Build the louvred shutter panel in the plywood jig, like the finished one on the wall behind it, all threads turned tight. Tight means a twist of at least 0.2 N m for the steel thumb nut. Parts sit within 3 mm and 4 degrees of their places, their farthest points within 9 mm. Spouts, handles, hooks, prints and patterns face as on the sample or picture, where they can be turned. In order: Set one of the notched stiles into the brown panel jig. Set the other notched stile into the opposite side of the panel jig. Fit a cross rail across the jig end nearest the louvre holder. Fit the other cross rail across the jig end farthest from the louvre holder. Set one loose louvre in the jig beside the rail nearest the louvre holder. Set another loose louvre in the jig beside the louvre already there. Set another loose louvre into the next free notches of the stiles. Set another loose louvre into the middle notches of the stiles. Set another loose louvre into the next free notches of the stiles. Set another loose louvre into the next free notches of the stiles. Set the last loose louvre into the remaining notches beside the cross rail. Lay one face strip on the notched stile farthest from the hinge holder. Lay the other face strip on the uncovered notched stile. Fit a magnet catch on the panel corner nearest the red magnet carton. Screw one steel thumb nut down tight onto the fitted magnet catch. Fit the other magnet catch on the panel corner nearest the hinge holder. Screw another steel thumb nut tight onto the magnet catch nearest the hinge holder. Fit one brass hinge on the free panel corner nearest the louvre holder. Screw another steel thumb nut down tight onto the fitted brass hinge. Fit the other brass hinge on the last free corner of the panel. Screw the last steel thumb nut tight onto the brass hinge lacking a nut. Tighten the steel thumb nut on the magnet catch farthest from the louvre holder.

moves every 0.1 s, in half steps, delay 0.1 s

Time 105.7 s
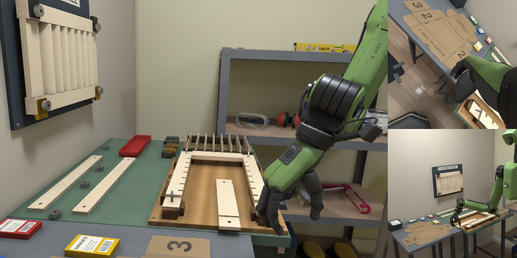C514 R548570368524597507404525488056t515512624i524582625m506582625r490540566e595535431

R454498597498516525500
R453500594501514523500
R451500594501510523500
R447504592501506523500
R448510588502502520500
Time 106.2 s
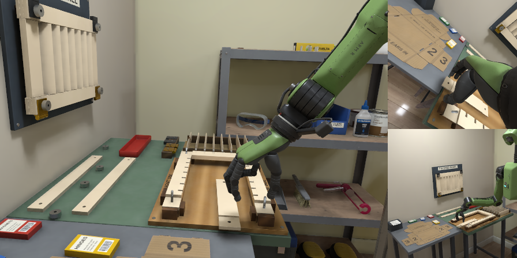C514 R534570394502600504400502502056t515512624i524582625m506582625r490540566e588525460

R462524574500502513500
R476538555496504505500
R488538538496504501500
R494528525496504499500
R498514514
